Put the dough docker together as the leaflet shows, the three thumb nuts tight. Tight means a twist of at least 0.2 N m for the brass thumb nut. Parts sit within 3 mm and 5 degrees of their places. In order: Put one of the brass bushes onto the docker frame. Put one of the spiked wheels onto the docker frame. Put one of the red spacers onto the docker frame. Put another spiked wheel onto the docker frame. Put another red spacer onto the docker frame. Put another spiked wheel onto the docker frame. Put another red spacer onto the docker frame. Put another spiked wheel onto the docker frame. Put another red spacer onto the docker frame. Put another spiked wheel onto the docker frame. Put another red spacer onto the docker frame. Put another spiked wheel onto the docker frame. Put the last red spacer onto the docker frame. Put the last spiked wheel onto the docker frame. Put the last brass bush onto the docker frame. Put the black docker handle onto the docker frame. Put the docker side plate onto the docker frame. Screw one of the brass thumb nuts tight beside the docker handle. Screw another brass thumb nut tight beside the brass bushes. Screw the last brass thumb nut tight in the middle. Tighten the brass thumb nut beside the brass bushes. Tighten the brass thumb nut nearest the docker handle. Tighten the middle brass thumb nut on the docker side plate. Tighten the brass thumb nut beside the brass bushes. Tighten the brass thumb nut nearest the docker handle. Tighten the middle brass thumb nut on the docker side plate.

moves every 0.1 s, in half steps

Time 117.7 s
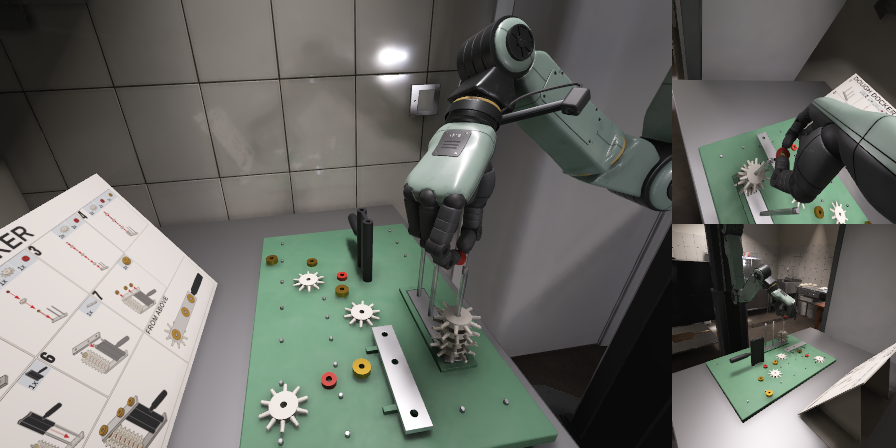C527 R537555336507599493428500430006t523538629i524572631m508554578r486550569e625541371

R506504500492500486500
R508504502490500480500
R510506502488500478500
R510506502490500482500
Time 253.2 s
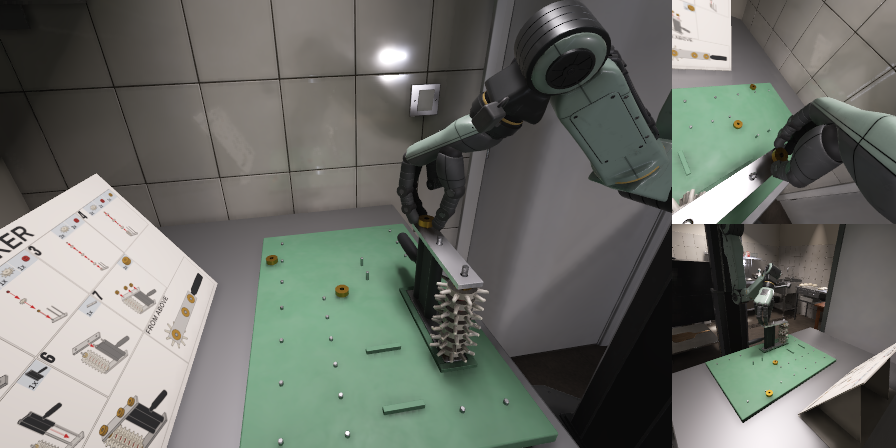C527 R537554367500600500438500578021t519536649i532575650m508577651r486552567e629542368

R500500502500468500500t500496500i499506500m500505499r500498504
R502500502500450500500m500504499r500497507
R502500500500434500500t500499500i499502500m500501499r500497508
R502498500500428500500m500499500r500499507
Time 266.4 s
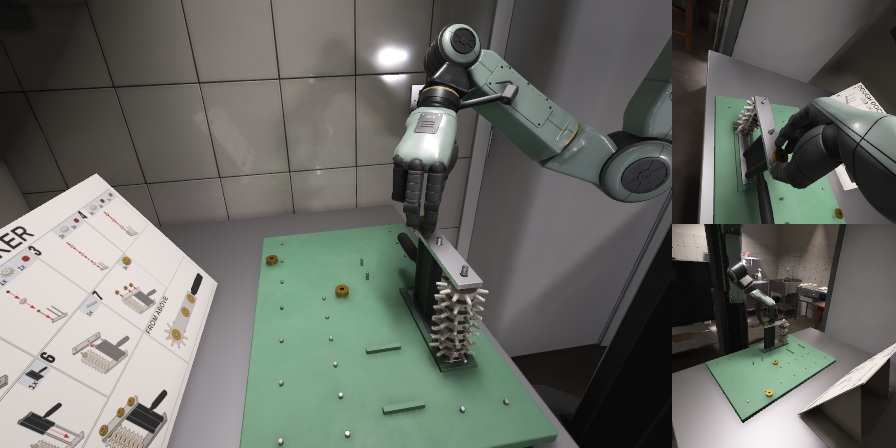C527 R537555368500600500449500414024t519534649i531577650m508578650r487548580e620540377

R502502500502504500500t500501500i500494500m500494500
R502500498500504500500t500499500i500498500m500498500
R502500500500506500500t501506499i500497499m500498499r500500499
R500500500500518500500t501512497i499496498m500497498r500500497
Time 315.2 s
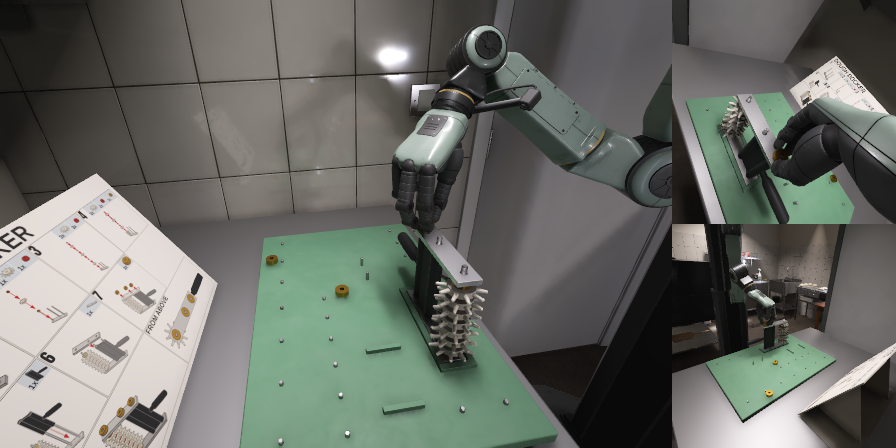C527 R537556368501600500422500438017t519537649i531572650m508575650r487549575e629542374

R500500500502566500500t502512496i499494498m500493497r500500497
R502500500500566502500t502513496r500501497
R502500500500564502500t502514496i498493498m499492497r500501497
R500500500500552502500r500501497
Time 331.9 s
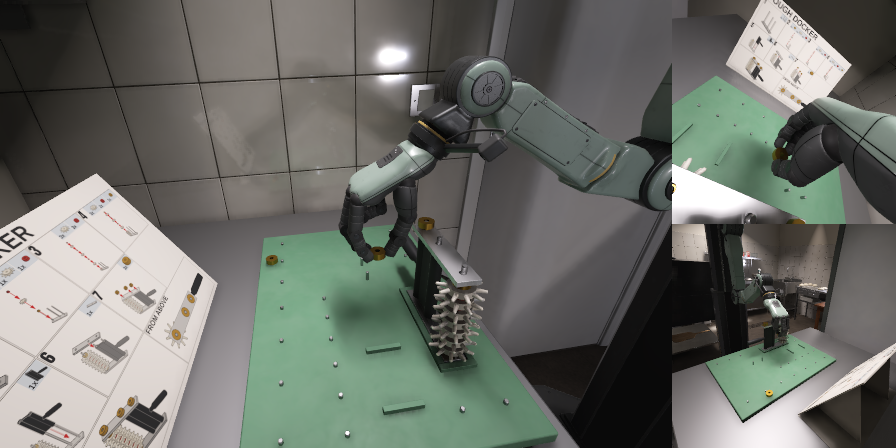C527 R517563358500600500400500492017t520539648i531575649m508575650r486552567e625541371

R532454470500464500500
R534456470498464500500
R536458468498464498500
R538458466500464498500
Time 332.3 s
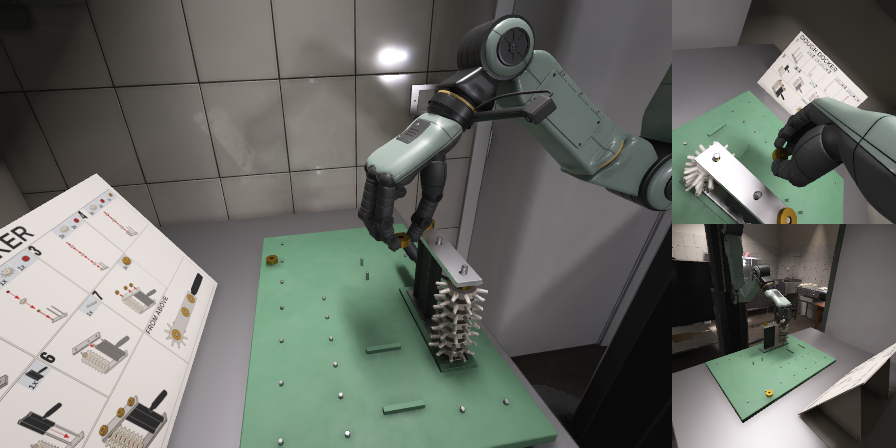C527 R523554352499600500405499469017t520539648i531575649m508575650r486552567e624541371

R542462462500464498500
R546470458498464498500
R548486454498468498500
R546502458500472498500
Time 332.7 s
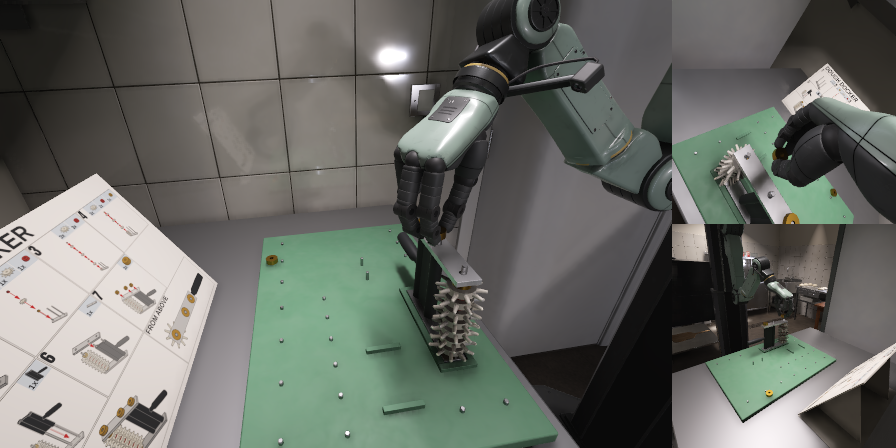C527 R533547344499600500416499445017t520539648i531575649m508575650r486552567e625541370

R532514472500480498500
R516518486498488498500
R506514494498494498500
R500508498
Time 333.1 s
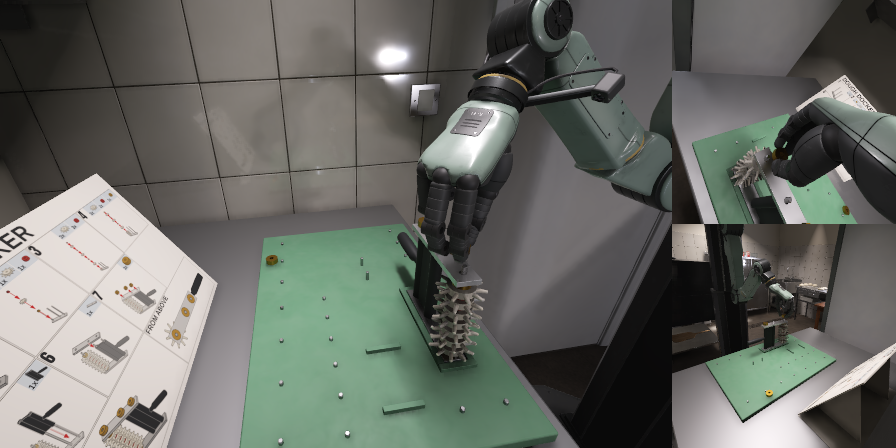C527 R539550338500600500424500435017t520539648i531575649m508575650r486552567e628542371

R500504498t502511497m499493497
hold
hold
hold
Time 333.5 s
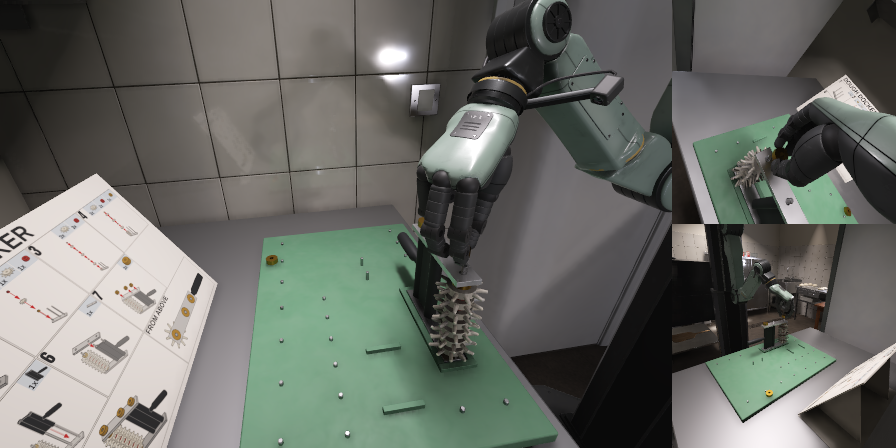C527 R539550338500600500425500434017t521539648i531575649m508574649r486552567e629542371

R502502498
R504504496
R508504494
R510506494
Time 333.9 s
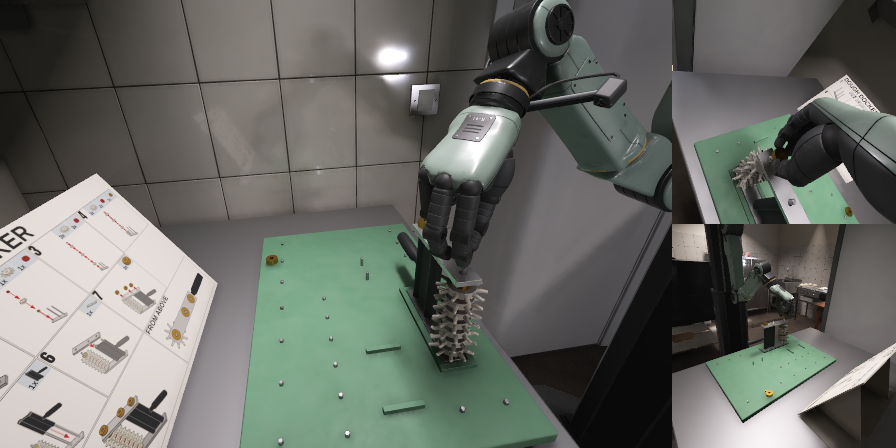C527 R540551337500600500424500434017t521539648i531575649m508574649r486552567e630542371

R508506496
R504504498
R500504498
R500508498t500511497i499494498
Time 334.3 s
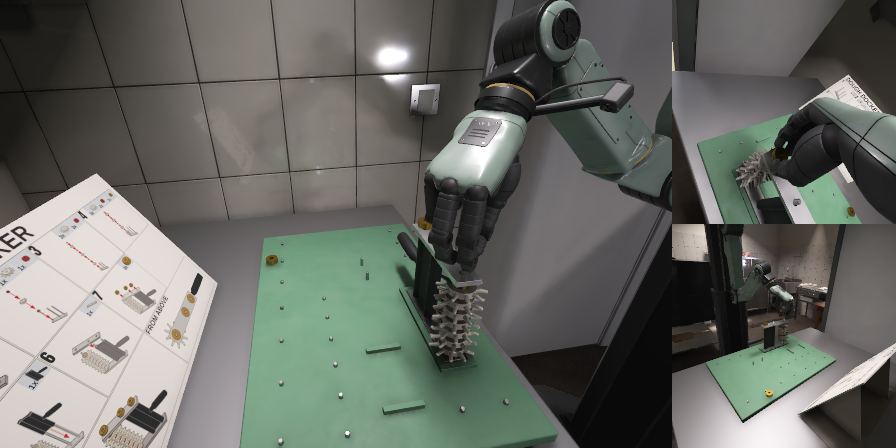C527 R541552336500600500424500434017t521539648i531575649m508574649r486552567e631542371

R500512500
R500516500
hold
Rt500507499i499497500m500496499
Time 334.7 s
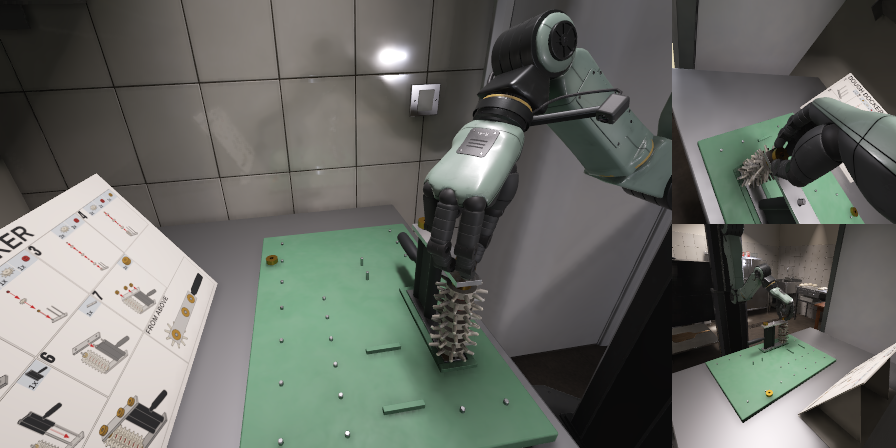C527 R541555336500600500424500434016t520538648i531574649m508573649r486552567e633542371

R500500500
Rt500508498i499497499
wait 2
R500500498500502500500
R500498498500508500500
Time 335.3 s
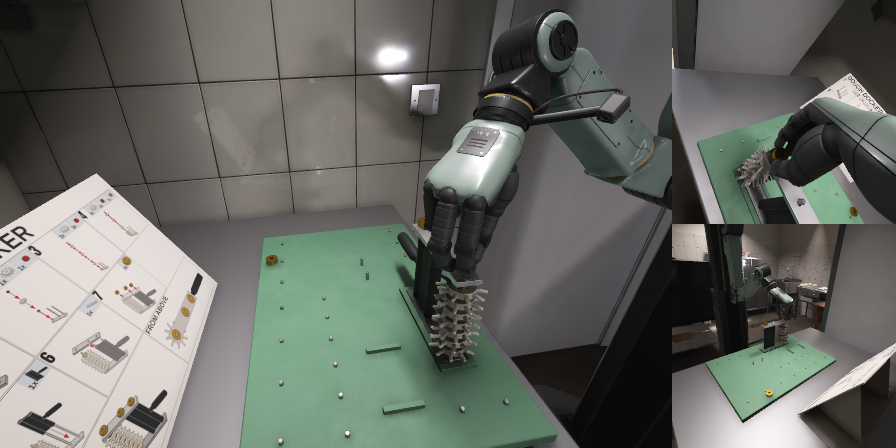C527 R541555336500600500424500435017t520538649i531575649m508574650r486552567e633542371

R500498498500514502500
R500498496500522502500t500509498
R500498498500532500500t501510497i499496499
R500498498500548500500t501511497m500495498
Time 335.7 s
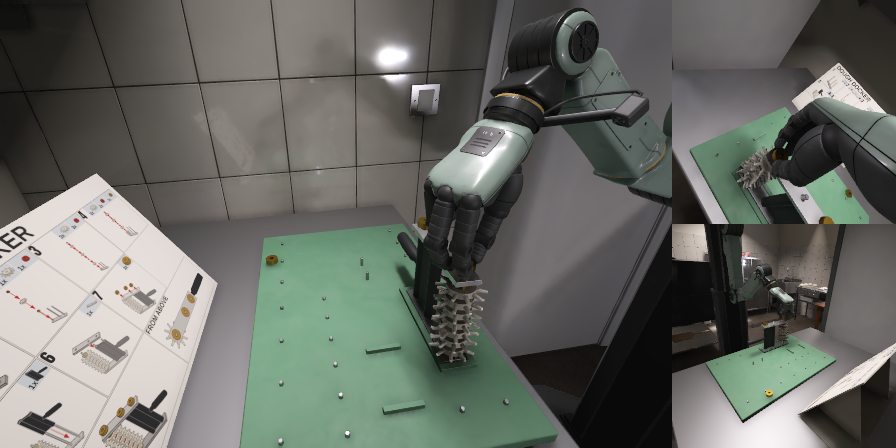C527 R541555336500600500414500448017t518538649i531574649m508574650r486552567e636542371

R500498498500562500500t502512497i499496499
R500498498500568500500i499495499m500494497
R500498498500568500500
R500498498500568502500
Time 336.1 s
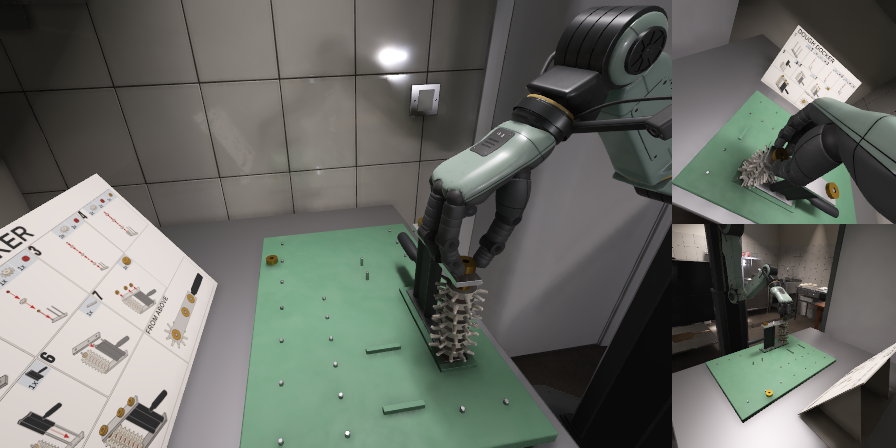C527 R541555336500600500400500495017t519538648i531574650m508574650r486552567e638542371

R500498498500568500500
R500498500500568500500
R498498500502566500500
R500498498502554500500
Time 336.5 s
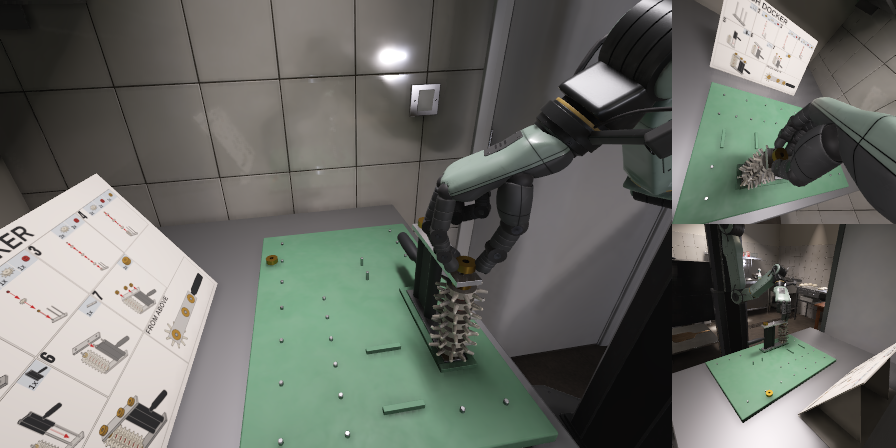C527 R541555336499600499408500539017t519538649i531574650m508574649r486552567e632542367

R500498500500538498500
R500498500500520498500
R500498500
hold
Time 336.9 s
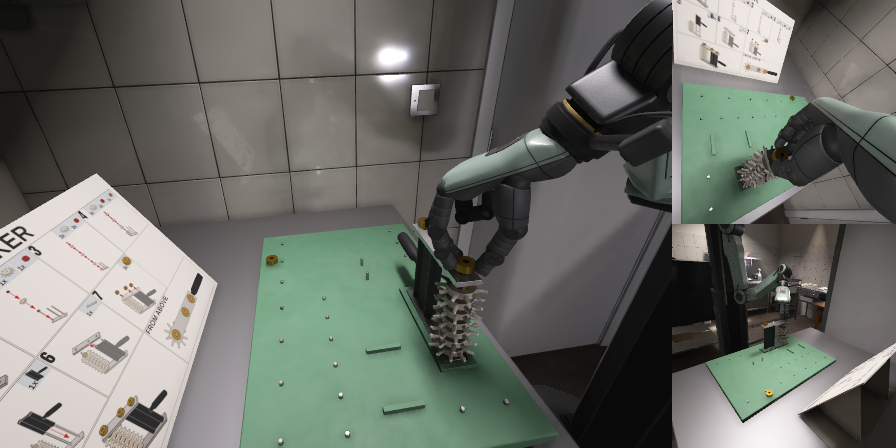C527 R541555336500600500420500560017t519538649i531575650m508574650r486552567e628541364

hold
Rt501506499i499497499m500497499
Rt499500500i500499500m500499500
R500498500500498500500t500499500i500501500m500501500
Ri500501500
R500500500500496500500t500500499i500501500m500501500
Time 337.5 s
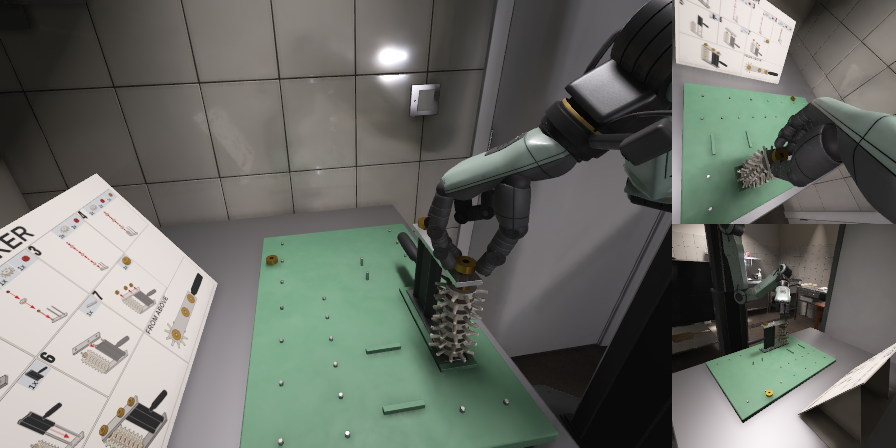C527 R541554336500600500419500559020t519536649i531576650m508575650r486552567e628541364

R500500500500492500500t500499500i500502500m500501500
R500500500500482500500t500496500i500504500m500504500
R500500500500468500500i500503500m500504499
R502500502500448500500t500498500i500501500
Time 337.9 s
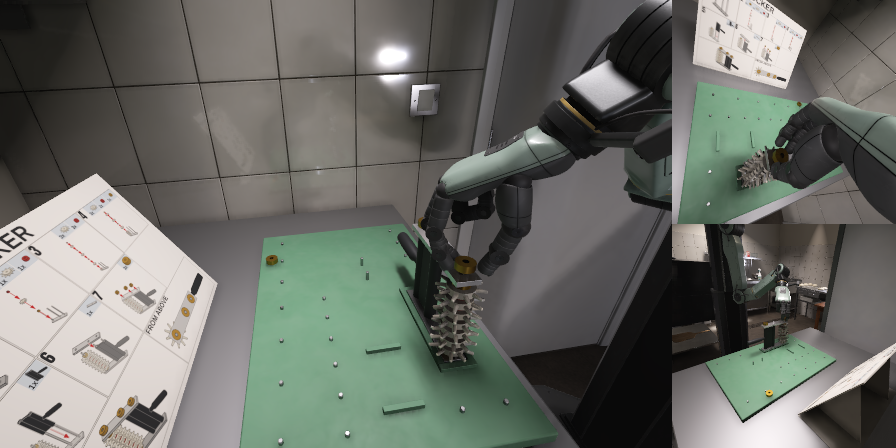C527 R541554336500600500412500547026t518533649i531579650m508579650r486552567e631542366

R502500502500434500500m500501500r500498504
R500500502500428500500t501500500r500499506
R500500500498428500500r500499506
R500500500498428502500i500501500r500499506
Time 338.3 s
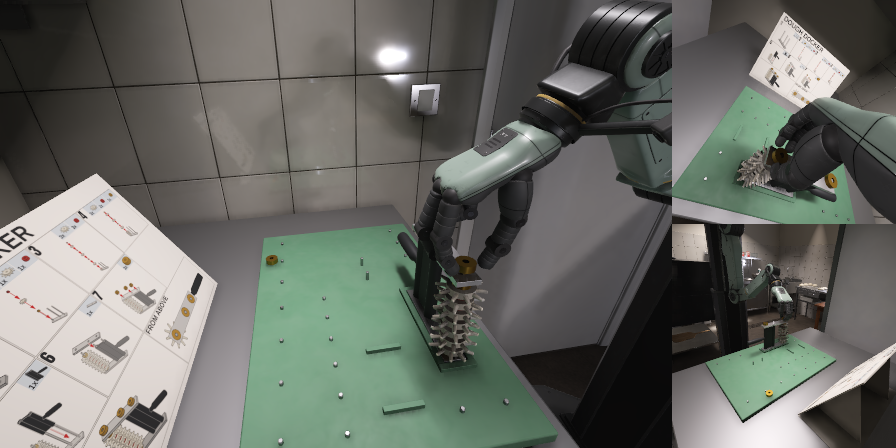C527 R541554336501600500400501496027t519533649i531579650m508580650r487551573e637542371

R500500500500430502500r500498505
R500498500500430500500r500498505
R500500502498428500500
R498500502498426500500
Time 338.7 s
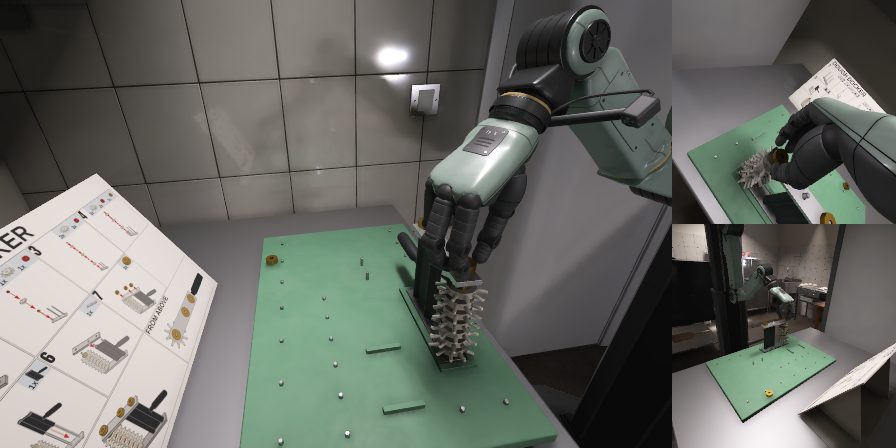C527 R541554336500600501413500450028t519533649i531580650m508580650r487548579e635542371

R498500502500426498500m501500500
R498500500500428498500
R500500500500430498500
R500500500500442500500
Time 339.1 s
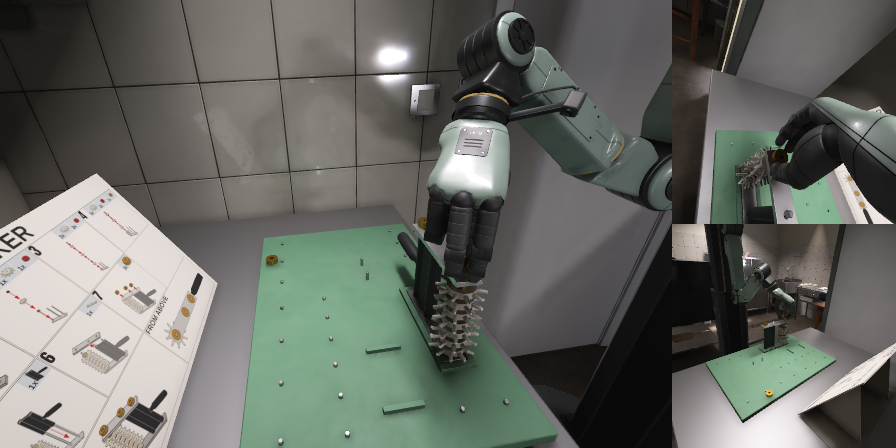C527 R541554336499600500458500409028t519533649i531580650m509580650r487548580e623541371

R500500502500456500500
R500500502500476498500
R500500500
hold
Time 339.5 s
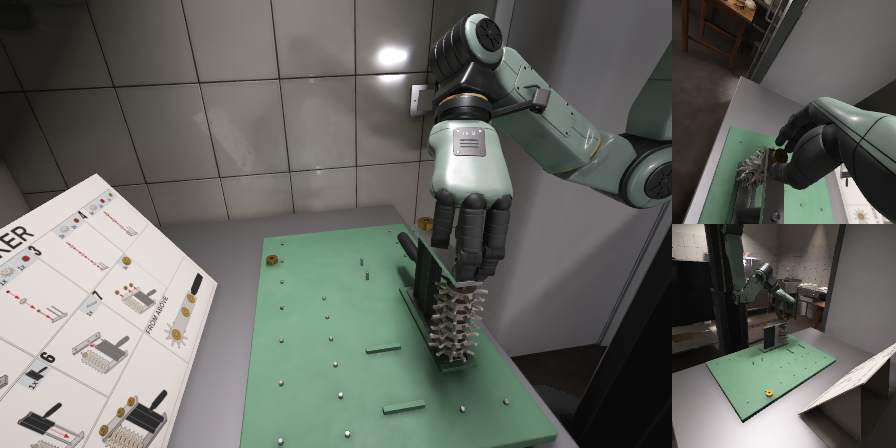C527 R541554336500600500478500402028t519533649i531580650m509580650r487548580e617540371

hold
Rt500501500i500499500m500499500
Rt500505500i500495500m500496500
Rm500495500
R500500500500502500500t500499500i500495500m500495500
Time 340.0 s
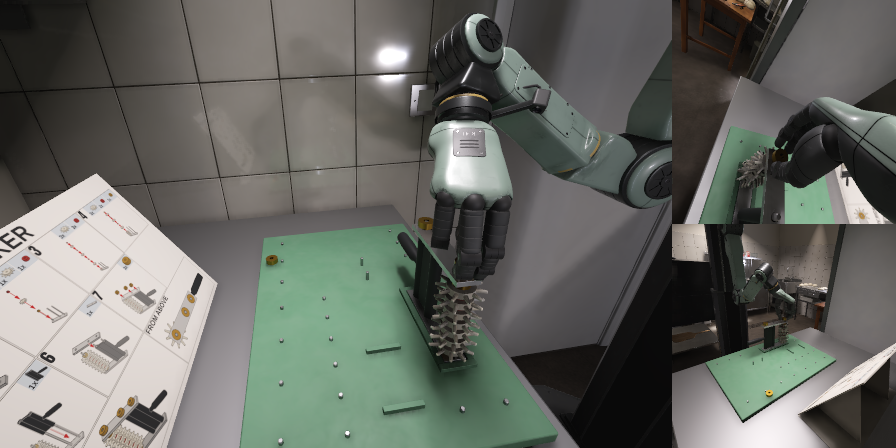C527 R541554336500600500478500403022t519535649i531576650m509576650r487548580e617540371

R500500500500504500500t500499500i500495500m500495500
R502500500500508500500i500495500m499500500
R502500500500520500500t500503499i500499499m499499499
R500500502500534500500t501508498i499498499m500497499r500500498
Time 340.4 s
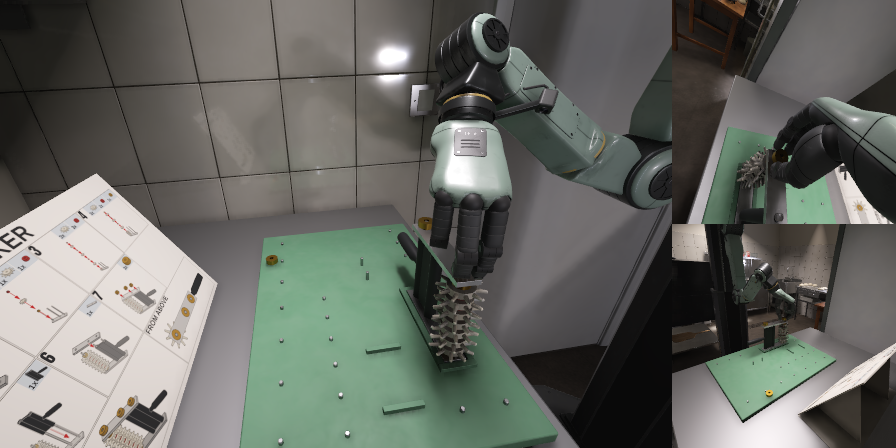C527 R541554336500600500470500405020t519534649i531572650m508575650r487548580e620540371

R500500502500550500500t501512497i499496498m500494498r500500496
R502500500500564500500t501508498i499496499m500495498
R502500500500572500500t500508498m500494498r500500496
R500500500502574502500t501509498i499496499r500500497
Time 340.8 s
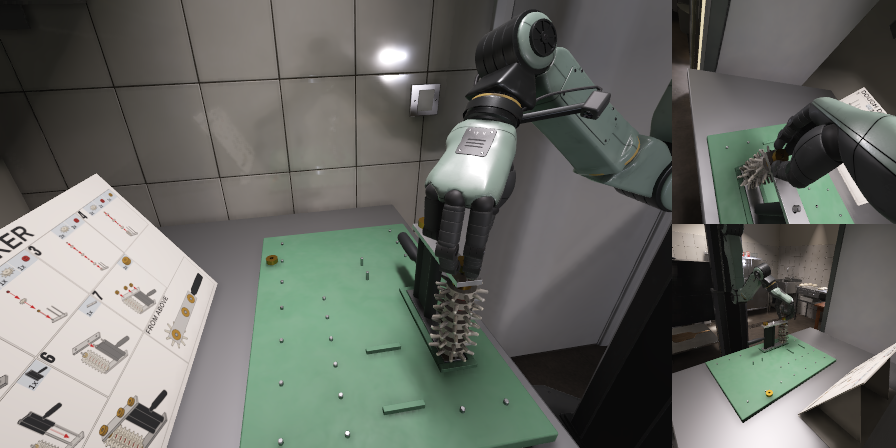C527 R541554336501600500431500428018t519537648i531572650m508575650r487548575e631542371

R500500502502572502500t501510497i499495498m499493497r500500497
R502500502500570502500t501511497r500501497
R500500502500570500500r500501497
R500500502500570500500r500501497
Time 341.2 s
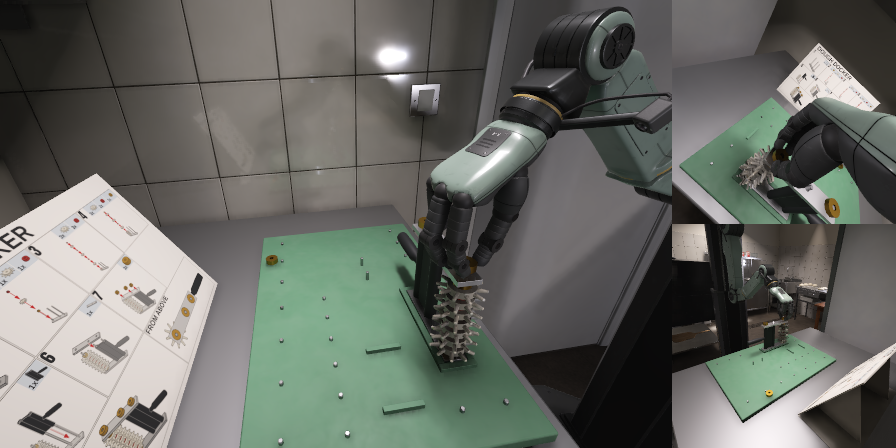C527 R541555336500600500403500474017t520537648i531572649m508575649r487549571e638542372

R500500502500570500500r500501497
R500500500502572500500
R500500500502574500500
R498500502500572500500r500502499
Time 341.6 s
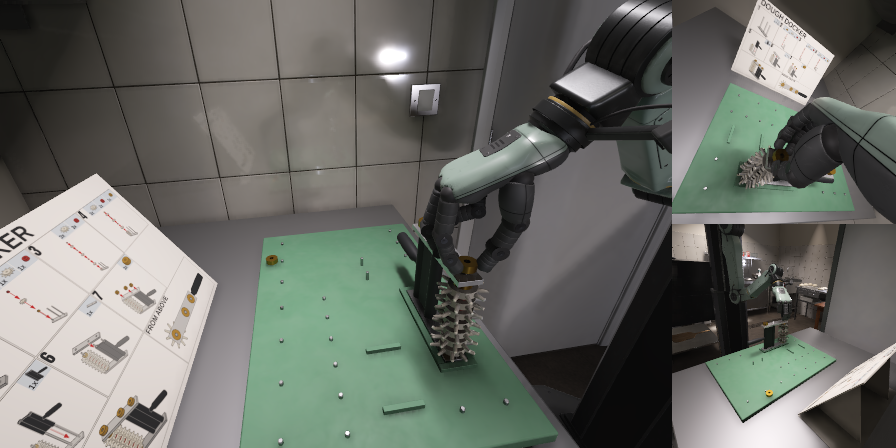C527 R541555336500600500404500528017t520537648i531572649m507574649r487550568e635542369

R498498502500560500500
R500498502502544500500
R500498502502526500500
hold
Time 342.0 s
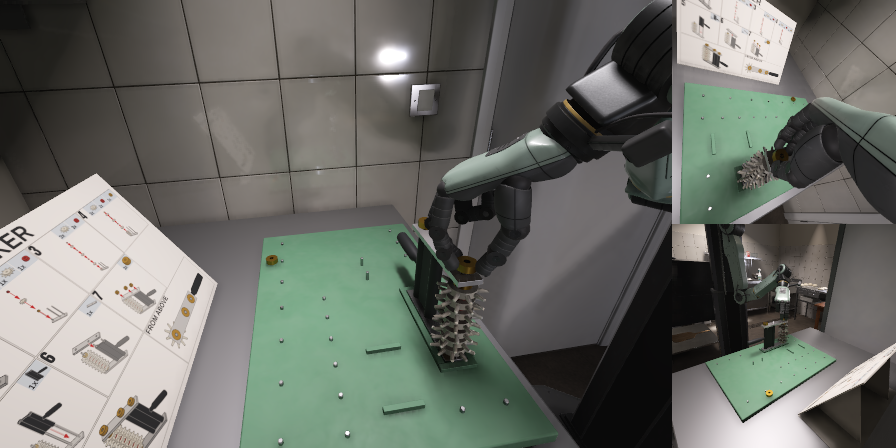C527 R541555336499600500419500558017t519537648i531572649m507574649r487552567e629542364

hold
Rt500509498i499496499m500494498
Rt500504499i500498499m500498499
R500500500500498500500t500499500i500501500m500501500
hold
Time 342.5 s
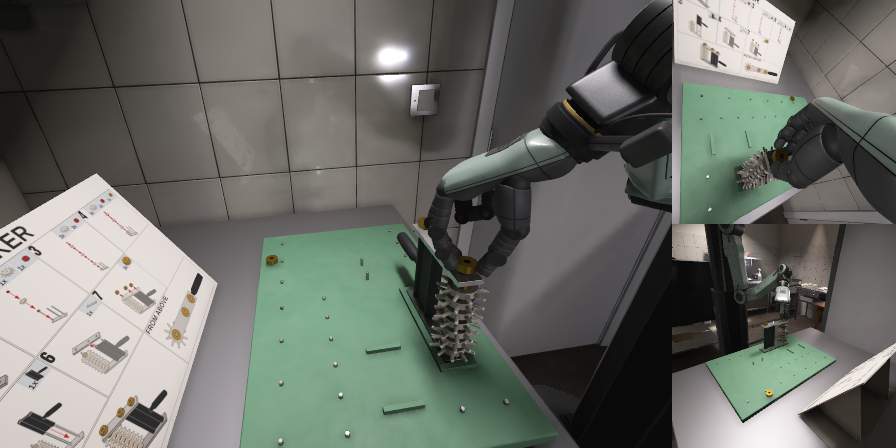C527 R541555336500600500419500559020t519535648i531573649m508575650r487552567e628541364

R502498502500496500500i500501500m500501500
R502500502500492500500t500499500i500501500m500501500
R500500500500480500500t500498500i500502500m500502500
R500500500500466500500i500502500m500502500
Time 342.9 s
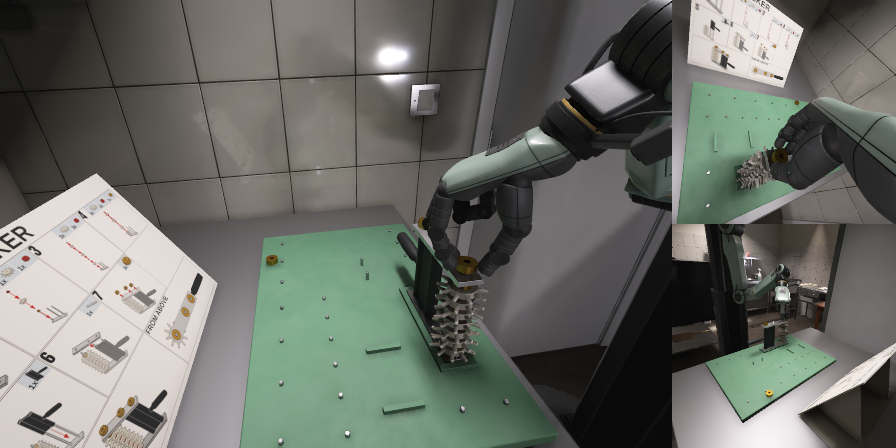C527 R541554336500600500413500550023t520534648i531575649m508577650r487552567e630542366

R500500500500450500500
R502500502500434500500i500503500m500502500r500499503
R500498502498428500500r500499506
R500500500498428500500i500503500r500499506
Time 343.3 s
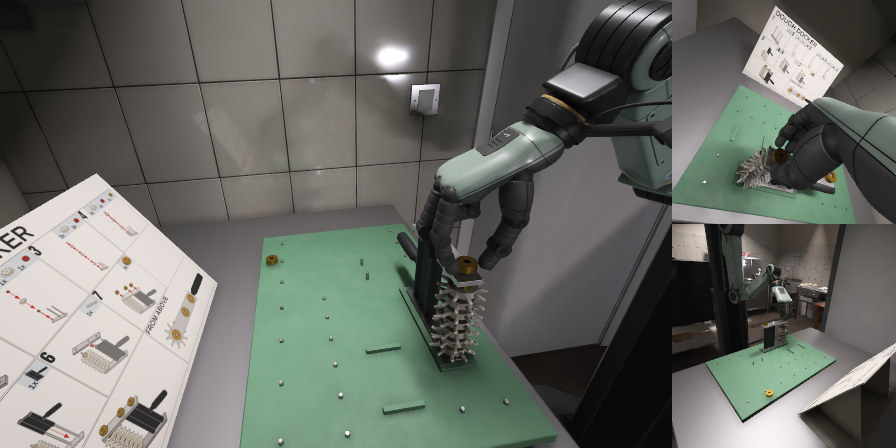C527 R541554336500600500400500503026t520533648i531578649m508579650r487551572e637542371

R500500500500428500500r500499506
R500500500500430500500r500498505
R498500500498430500500r500498505
R498500500498428500500
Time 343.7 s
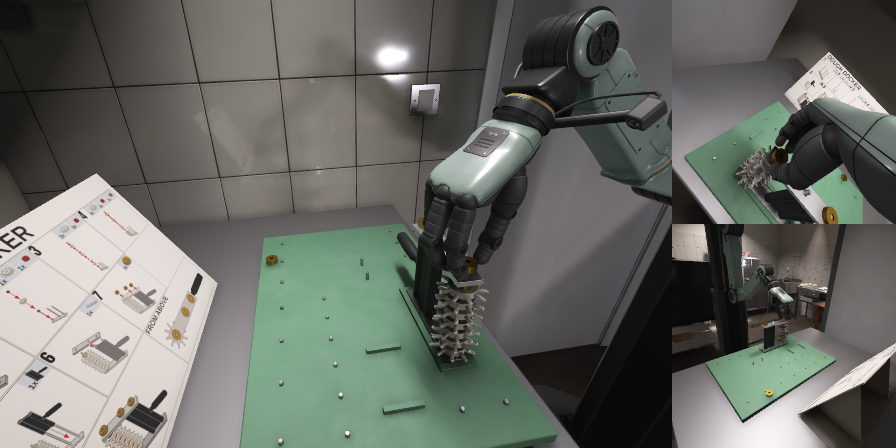C527 R541555336500600501410501457027t520533648i531579649m508579650r487549578e637542371

R500500502498426500500
R500500502500426500500m501500500r500500501
R498500500500428500500
R498500500500430498500
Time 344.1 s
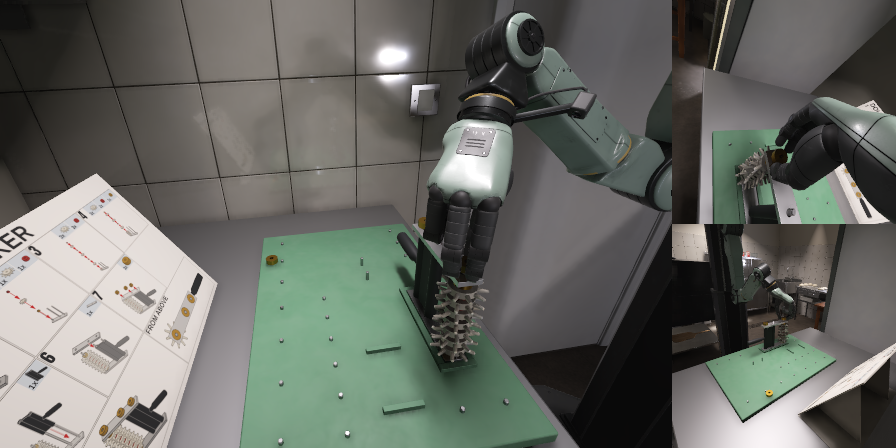C527 R541555336499600500447500415027t520533648i531579649m508579650r487548580e627542371

R500500502500442498500
R500500502500456498500
R500500500500476498500
hold
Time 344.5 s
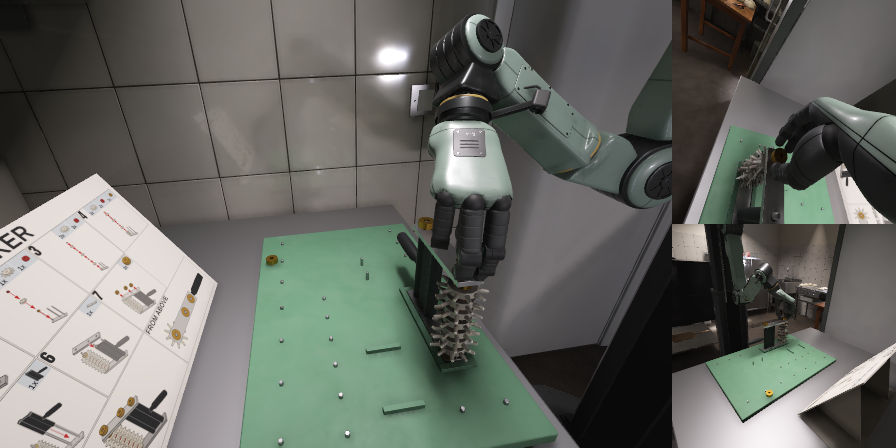C527 R541555336500600500478500402027t520533648i531579649m509579650r487548580e617540371

hold
Rt500501500i500501500m500499500
R502500500t500504500i500497500m500495500
hold
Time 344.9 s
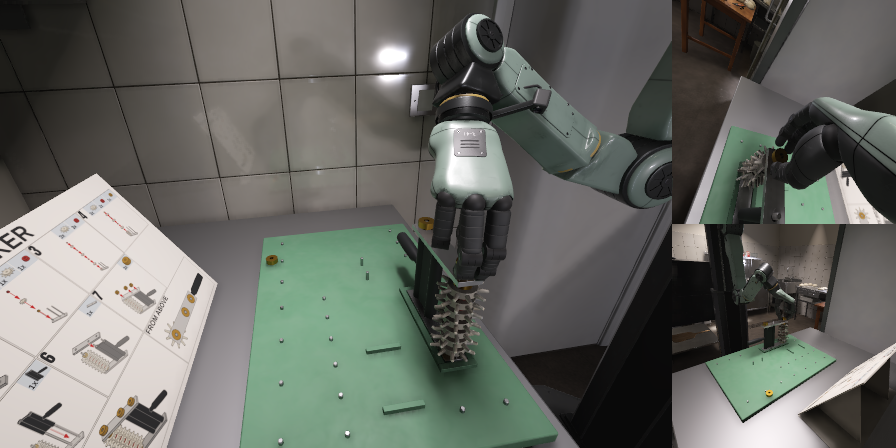C527 R541554336500600500478500402023t520535648i531578649m509576650r487548580e617540371

R502500500500502500500t500504500m500495500
R500500500500504500500t500499500i500497501m500498500
R500500498500508500500m499500500
R502500498500518500500i500496500
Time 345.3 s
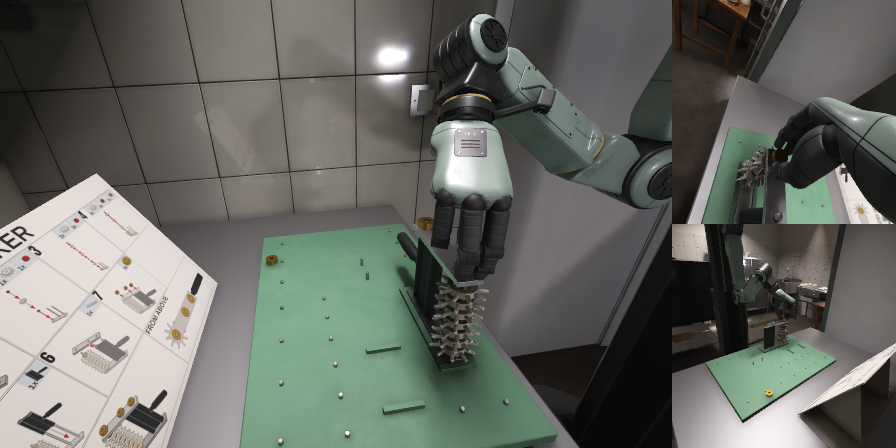C527 R541554336500600500473500404022t519534649i531575650m508575650r487548580e618540371

R502500500500528500500i500494500
R500500500500544500500i500497500
R500500500500558500500t501505499i499498499m500497499r500500499
R500500502500564502500t501510498i499497498m500495498r500500497
